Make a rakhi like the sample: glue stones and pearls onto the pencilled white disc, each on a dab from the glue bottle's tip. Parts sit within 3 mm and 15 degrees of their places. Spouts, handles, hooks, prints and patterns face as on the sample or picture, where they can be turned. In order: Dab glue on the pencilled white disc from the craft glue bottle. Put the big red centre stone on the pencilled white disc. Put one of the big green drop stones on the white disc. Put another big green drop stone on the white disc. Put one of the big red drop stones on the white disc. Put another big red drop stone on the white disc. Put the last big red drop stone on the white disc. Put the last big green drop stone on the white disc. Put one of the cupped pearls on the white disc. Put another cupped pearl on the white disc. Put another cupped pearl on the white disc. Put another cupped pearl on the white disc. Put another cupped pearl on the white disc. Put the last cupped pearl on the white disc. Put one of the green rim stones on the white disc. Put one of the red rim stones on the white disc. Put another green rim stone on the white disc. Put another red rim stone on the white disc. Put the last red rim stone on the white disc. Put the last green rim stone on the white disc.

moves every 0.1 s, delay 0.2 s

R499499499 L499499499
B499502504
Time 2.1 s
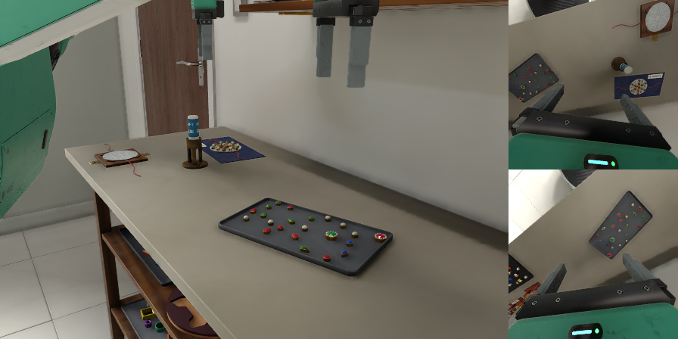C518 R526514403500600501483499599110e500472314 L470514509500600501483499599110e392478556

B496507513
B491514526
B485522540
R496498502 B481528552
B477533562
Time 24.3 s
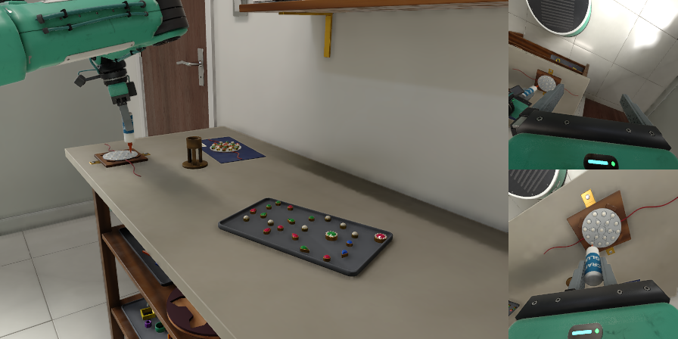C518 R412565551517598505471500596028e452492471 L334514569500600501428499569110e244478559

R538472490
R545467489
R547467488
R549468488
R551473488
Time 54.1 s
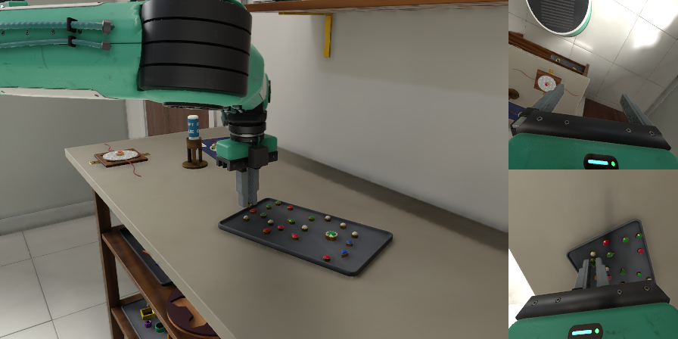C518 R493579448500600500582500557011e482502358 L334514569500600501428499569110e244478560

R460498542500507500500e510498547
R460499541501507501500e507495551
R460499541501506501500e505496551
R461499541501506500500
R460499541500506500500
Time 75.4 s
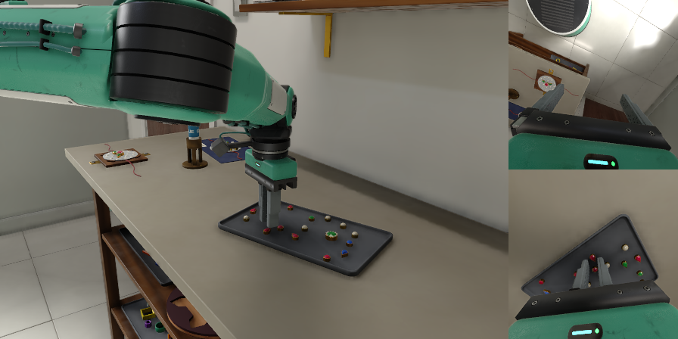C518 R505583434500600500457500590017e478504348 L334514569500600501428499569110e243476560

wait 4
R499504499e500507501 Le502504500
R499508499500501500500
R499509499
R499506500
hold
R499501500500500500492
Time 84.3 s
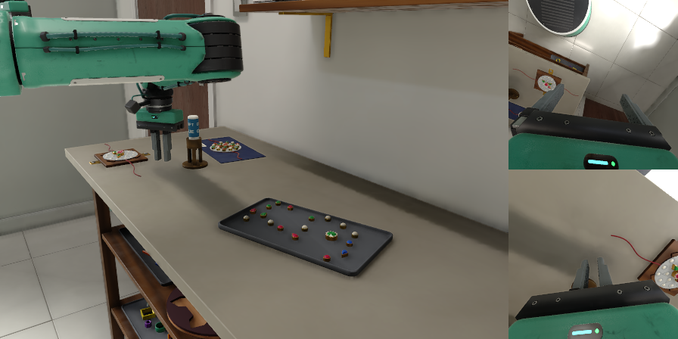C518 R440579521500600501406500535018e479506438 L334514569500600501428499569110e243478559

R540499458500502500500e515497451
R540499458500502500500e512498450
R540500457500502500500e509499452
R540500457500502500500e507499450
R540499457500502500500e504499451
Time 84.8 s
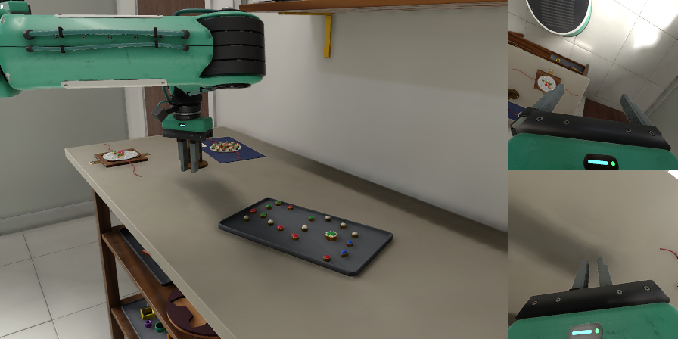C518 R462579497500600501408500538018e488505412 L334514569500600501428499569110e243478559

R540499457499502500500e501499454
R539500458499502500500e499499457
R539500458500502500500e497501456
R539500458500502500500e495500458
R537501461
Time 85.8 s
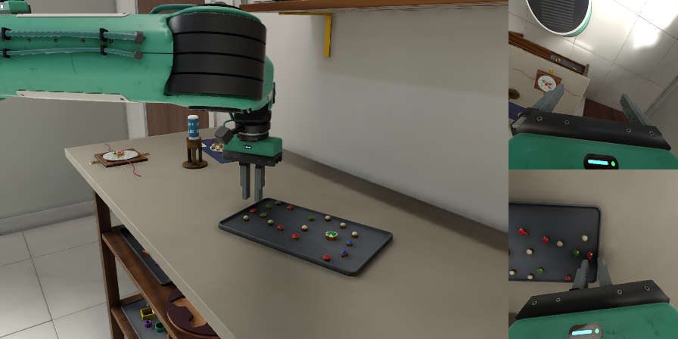C518 R498582458500600501410499544018e486505368 L334514569500600501428499569110e243478560

hold
hold
hold
hold
R499499501
hold
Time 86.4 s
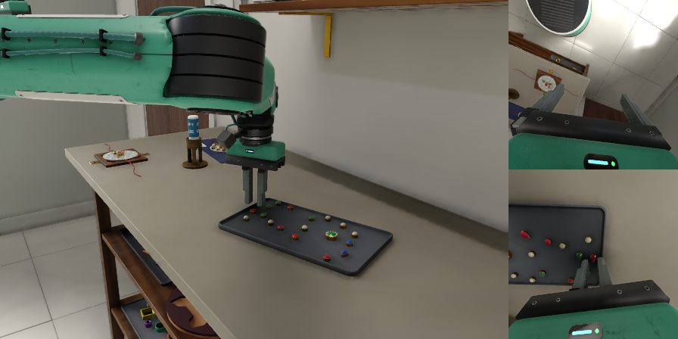C518 R499583457500600500411500545018e486506368 L334514569500600501428499569110e244478560

R499499501
hold
hold
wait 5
R498502496501499500492
R496505494501497500500
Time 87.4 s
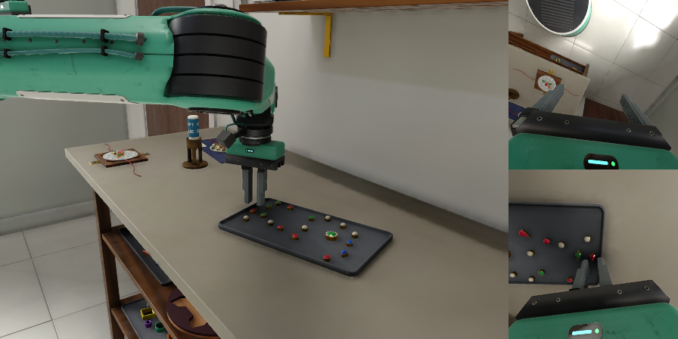C518 R499583458500600500411500545018e486506368 L334514569500600501428499569110e244478560

R497507494
R499506497
R500504499
R499503500
hold
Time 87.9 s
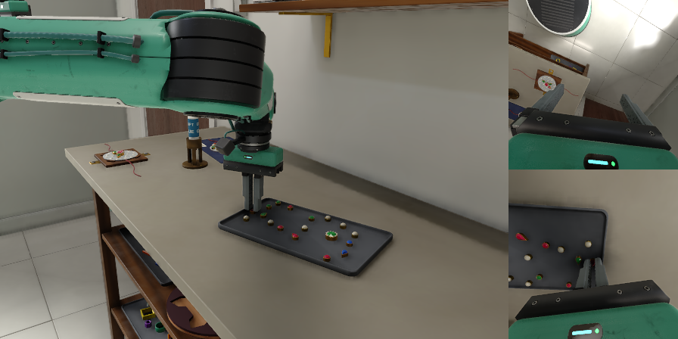C518 R498586456500600501410499543009e485507367 L334514569500600501428499569110e244478560

hold
R502501500
R505501502
R508501503
R508501503
R508501503
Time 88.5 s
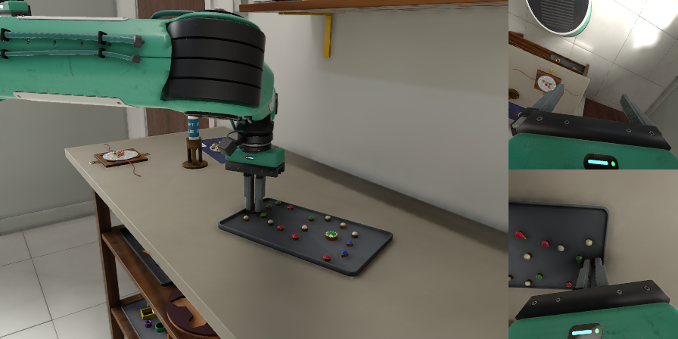C518 R499586457500600501410499543009e485507367 L334514569500600501428499569110e244478560

R508501503500500499500
hold
R503499500
R501496499
R501492499500501500509
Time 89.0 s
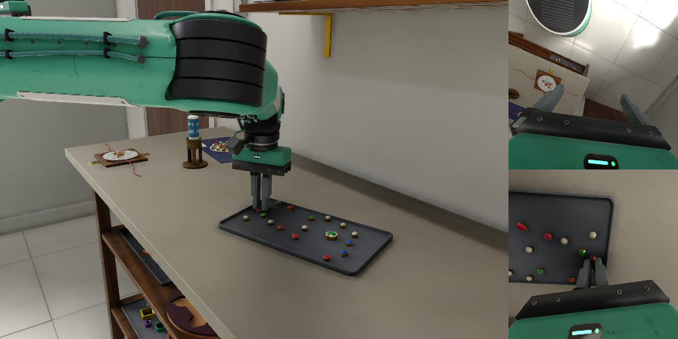C518 R502586458500600500410500543009e486507370 L334514569500600501428499569110e244478560

R499491499
R499492500500502500500
hold
hold
hold
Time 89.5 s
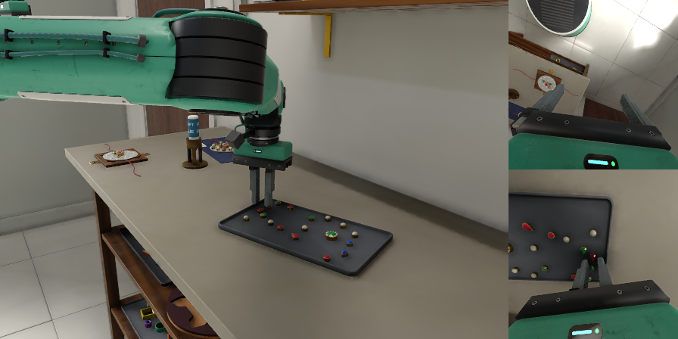C518 R503583458500600500410500545018e486506369 L334514569500600501428499569110e244478560

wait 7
R499504499500502500500
R499509499500503500500
R499510499
R499508499
hold
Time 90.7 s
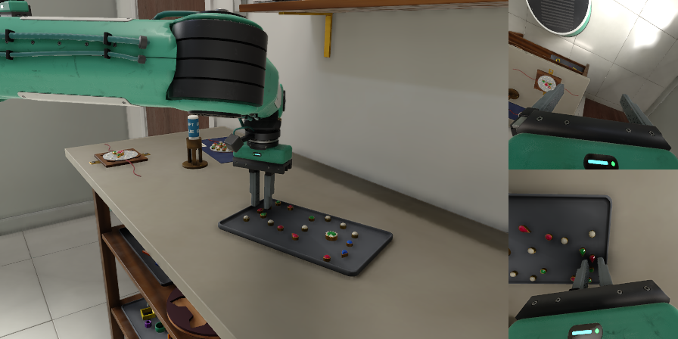C518 R502586458500600500412499547018e486507369 L334514569500600501428499569110e243478560

R500501499500500499491
R500499499500501499500
R499499499500502500500e501496503
hold
R500499500
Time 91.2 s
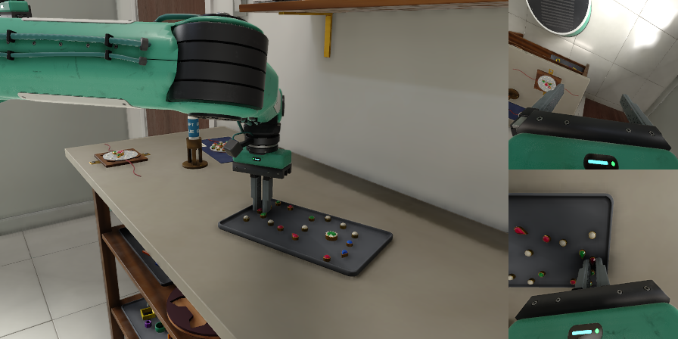C518 R502587458500600500412500548012e486508370 L334514569500600501428499569110e244478560

hold
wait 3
R499492499
R497484501
R487479512501503500500
R474480524500507500500
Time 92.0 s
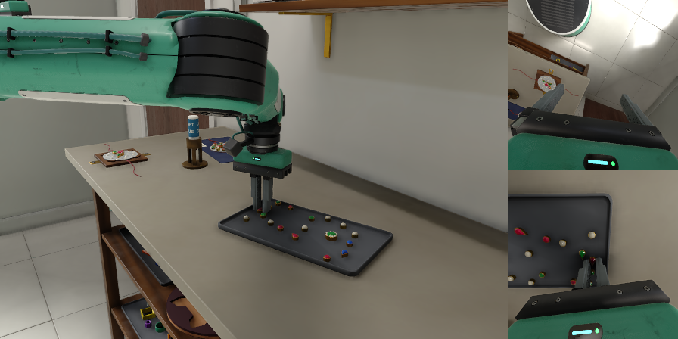C518 R502587458500600500413500549012e486506370 L334514569500600501428499569110e243478560

R463486535500512500500
R459494539500515500500
R457499540500517500500e505499543
R457499540500517500500e503499546
R457499541500517500500e501500548
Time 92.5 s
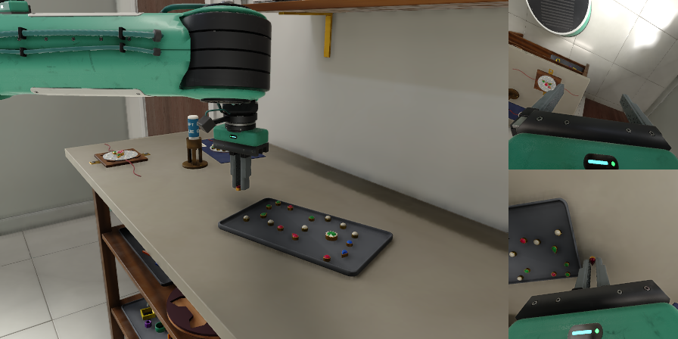C518 R489579471500600500421500561012e488505380 L334514569500600501428499569110e244478560

R457500541500517500500e498500551
R458498541500517500500
R458498540501517500500
R457499540501517500500
R457500540501517500500
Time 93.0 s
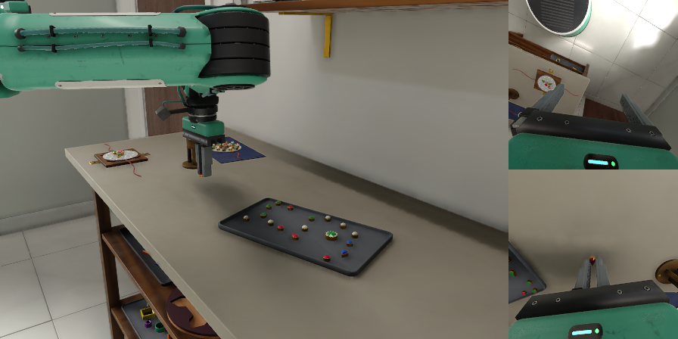C518 R470579491500600500441500580012e489504405 L334514569500600501428499569110e243478560

R457499540500517500500
R458499540500516500500
R458499540501516500500e478500551
R459499539501517500500e475500549
R458498540501517500500
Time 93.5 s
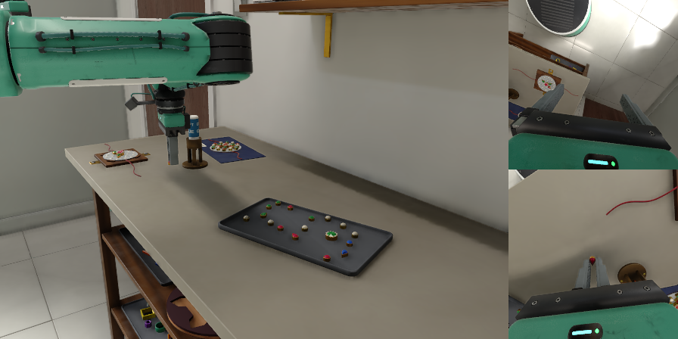C518 R446579515500600500470500595012e482506432 L334514569500600501428499569110e243478559

R458498540501517500500
R458499540501517500500
R458499539501517500500
R460500537501516500500
R465500534501516499500
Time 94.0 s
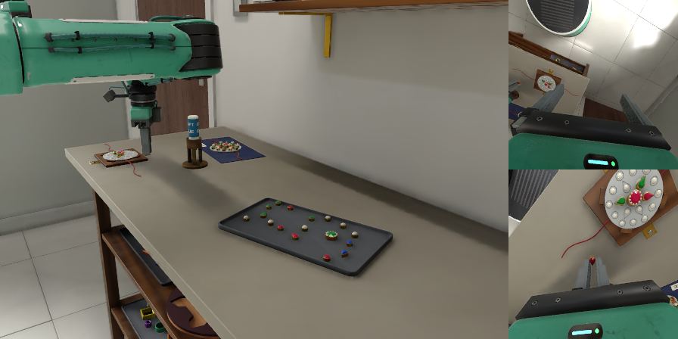C518 R425579537500600500500500600012e468507456 L334514569500600501428499569110e244478559

R474503524501515500500
R484505514501513500500
R494507505500508500500
R499507501
hold
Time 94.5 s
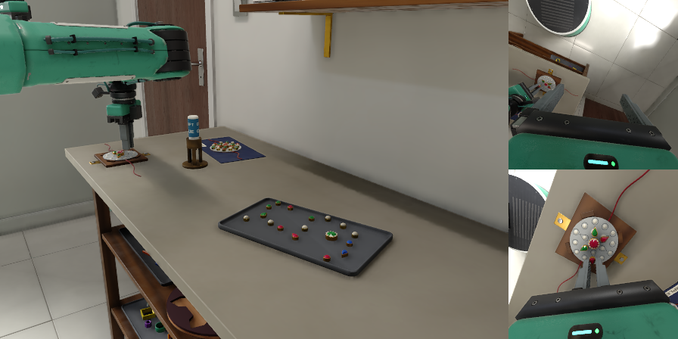C518 R409580553500600500528500596012e453510472 L334514569500600501428499569110e244478560

R500500499501500500500
hold
hold
hold
hold
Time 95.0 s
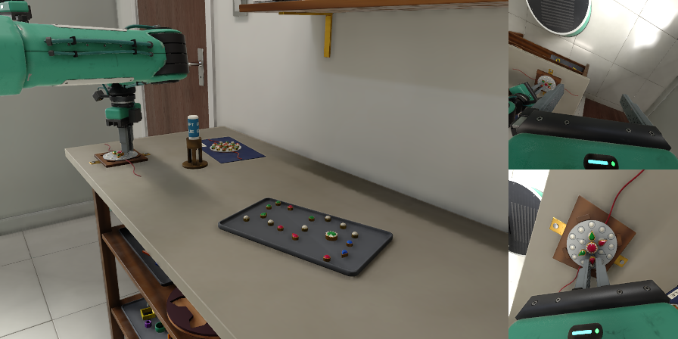C518 R409582554500600500530500595012e452511472 L334514569500600501428499569110e244478559

R501499498
hold
hold
R500499498
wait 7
R500503499
R499506499
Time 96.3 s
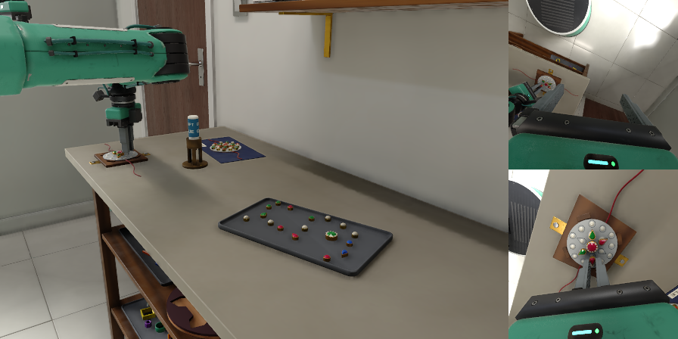C518 R409582553500600500530500595012e452511472 L334514569500600501428499569110e244478559

R499507499
R500506499
R500504499
R500501499500501500503
hold
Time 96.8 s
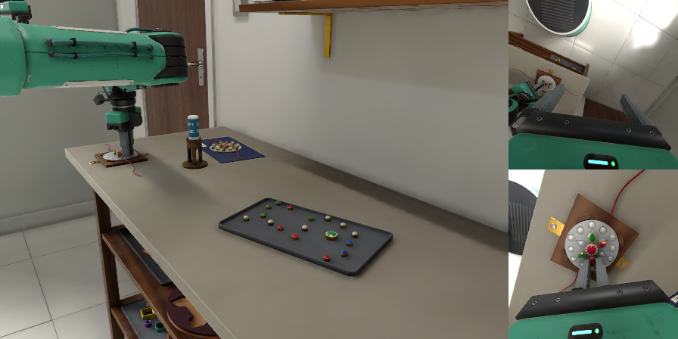C518 R409586553500600500530500595012e452513472 L334514569500600501428499569110e244478559

R500500499500500500500
hold
R500499498
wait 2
R501492499
R503485496
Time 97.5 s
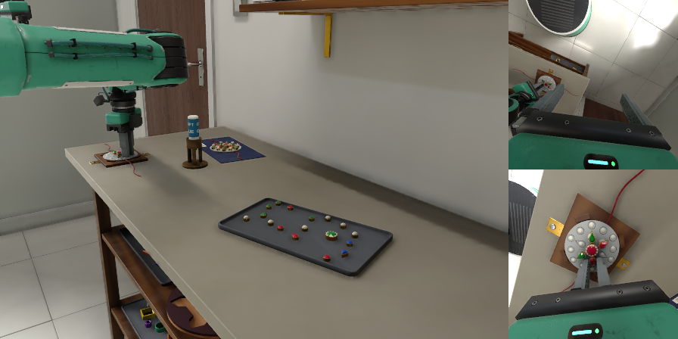C518 R409586553500600500531500595015e452513472 L334514569500600501428499569110e244478559

R513482484500502500500
R525484471500504500500
R534490461500507500500
R537496457500508500503
R538499456500508500500
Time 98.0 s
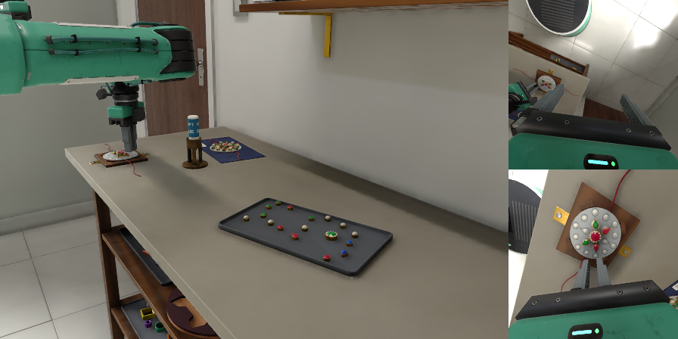C518 R412581550500600500533500595015e458509467 L334514569500600501428500569110e244478560

R538499457500508500500
R538499456500508500500
R538500456499508500500e527494455
R538500456499509501500
R538500456499509500500
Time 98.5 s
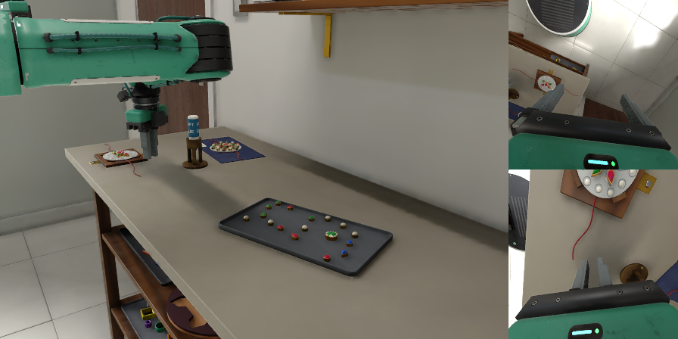C518 R433579525500600501547499588018e476507444 L334514569500600501428499569110e243478559

R538500456500508500500
R538499457500508500500
R538499457500508500500
R538499456499508500500
R538500456499508500500e507498449
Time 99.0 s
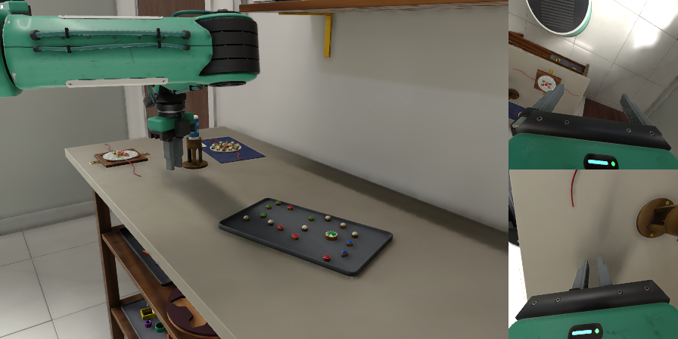C518 R450579505500600501558499581018e486505418 L334514569500600501428499569110e243478560

R538500457500509500500e504497451
R538499457500509500500e502499451
R538499456500508500500e499499451 Le501497500
R538500456500508500500
R537500457500508500500
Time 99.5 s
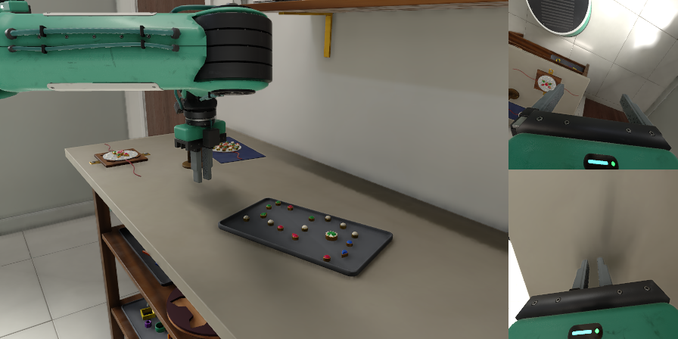C518 R472579480500600501571500570018e489505391 L334514569500600501428499569110e243477560

R538499457499508500500
R538500457499509500500
R538500457500509500500
R538500457500508499500
R537499457500508499500e489498469
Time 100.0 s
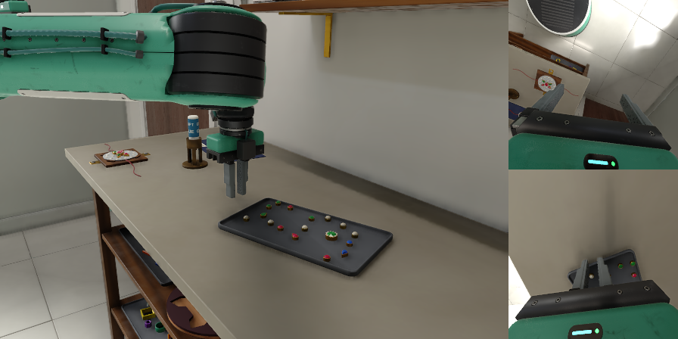C518 R491580457500600500581500559018e485505367 L334514569500600501428499569110e243477559

R537499458500508500500
R534501462500508500500
R529504467499508500500
R520506477499508499500
R511508486500507499500
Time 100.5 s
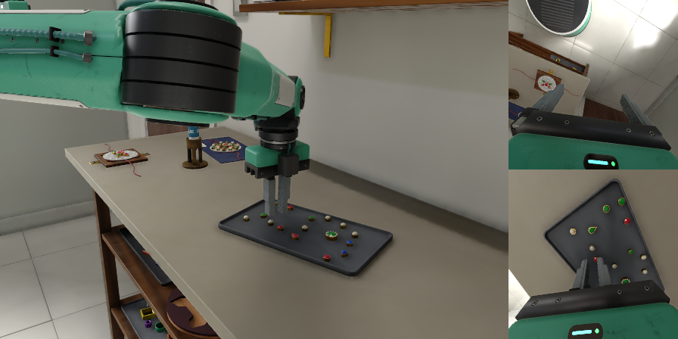C518 R510580435500600501589500547018e479505350 L334514569500600501428499569110e243477559

R504506494
R501502498500501500500
hold
hold
hold
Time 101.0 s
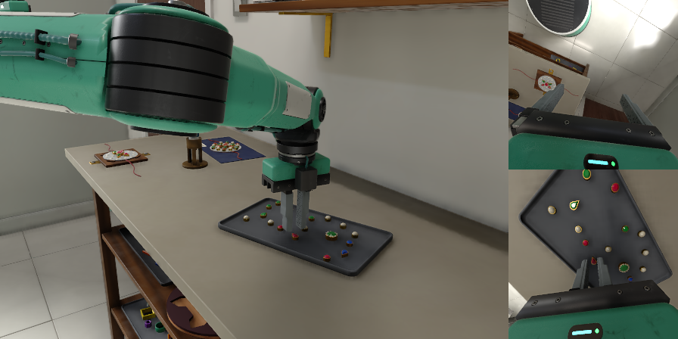C518 R516583428500600500592500538018e477506347 L334514569500600501428499569110e243477559

hold
R499499501
R498499501
hold
hold
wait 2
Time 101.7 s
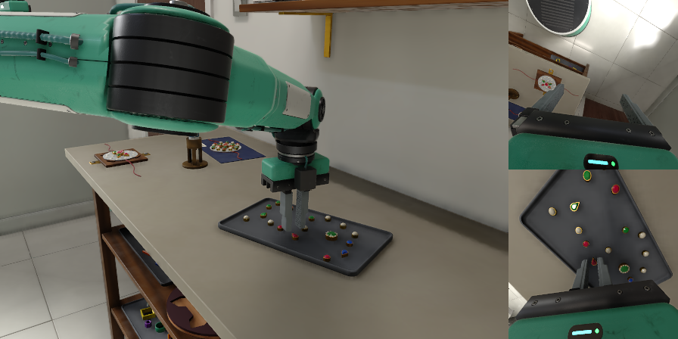C518 R516583429500600500592500538018e477506347 L334514569500600501428499569110e243477559

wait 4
R499504500e501507502 Le502503500
R499508501
R500509500
R500506500
R499505499
R499502500500500500492
R499500500500499500500
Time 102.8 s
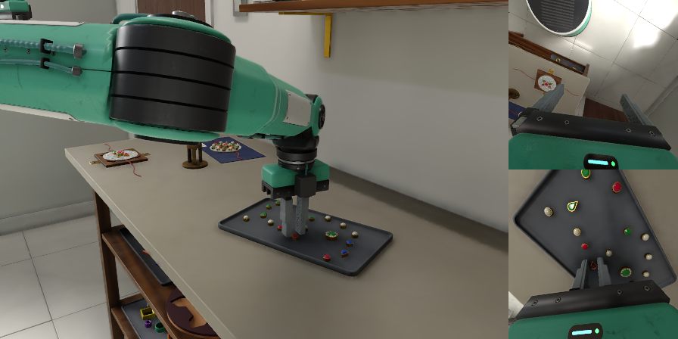C518 R516586429500600500592500538018e477508347 L334514569500600501428499569110e244478559

R499499499500498500500
hold
hold
hold
hold
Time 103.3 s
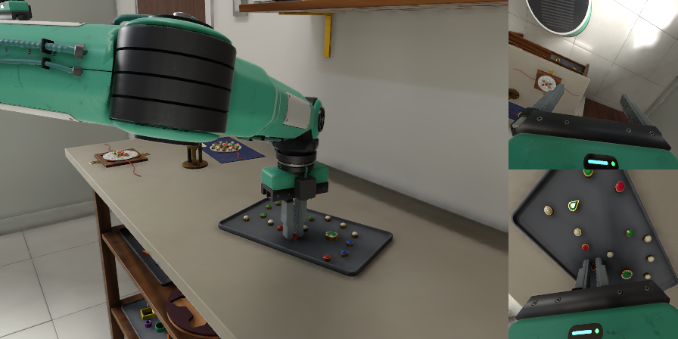C518 R516587429500600500592500540011e478508348 L334514569500600501428499569110e244478559

hold
R500492500
R498485502
R488479511500497500500
R477480521500494500500
R467486531500490500500
R462493537500486500500
R459498539500484500500e513498529
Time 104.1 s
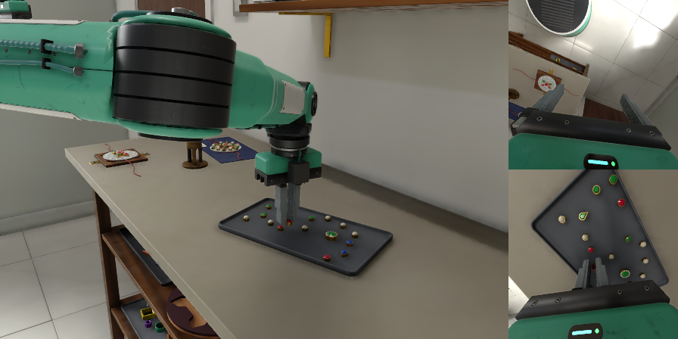C518 R512581433500600500590500544011e478507349 L334514569500600501428499569110e244478559

R460499539500484500500e512498532
R459499538500485500500e512499535
R459499538500485500500e512499538
R459499539501484500500
R460499539501484500500
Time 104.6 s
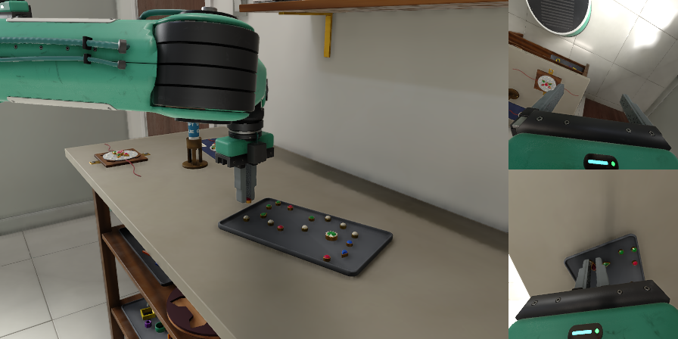C518 R492579454500600500576500566011e484507363 L334514569500600501428499569110e244478559

R460499538500484501500
R460499539500485501500
R460499539500485500500e504498550
R460500538501484500500
R460499538501484500500
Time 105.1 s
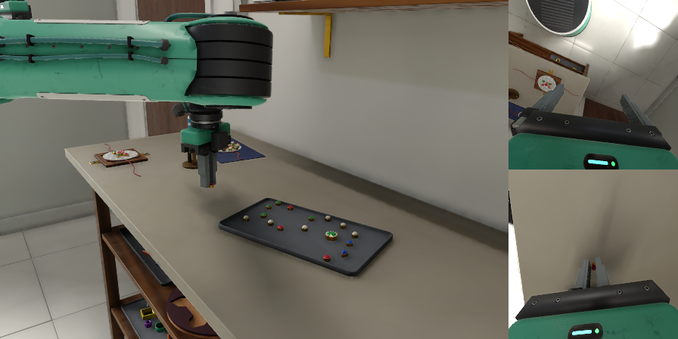C518 R472579475500600500554500584011e489507385 L334514569500600501428499569110e244478559

R460499538500485500500
R460499539500485500500
R460500538500484500500
R460499538501484501500e486500551
R460499538501484501500
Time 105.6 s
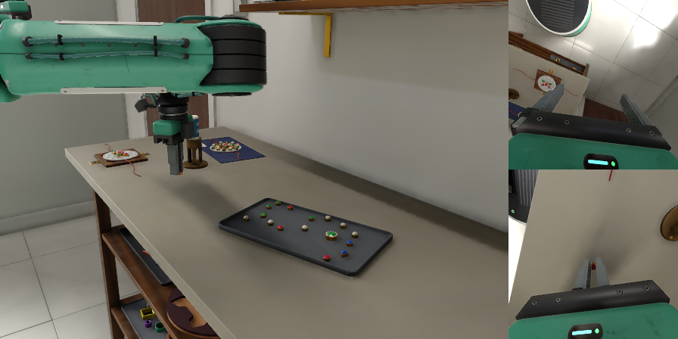C518 R452579496501600500529500596011e488508412 L334514569500600501428499569110e244478559

R461498538501485500500
R460500538500485500500
R461499538500485500500
R461499538501484500500
R460499538501484500500
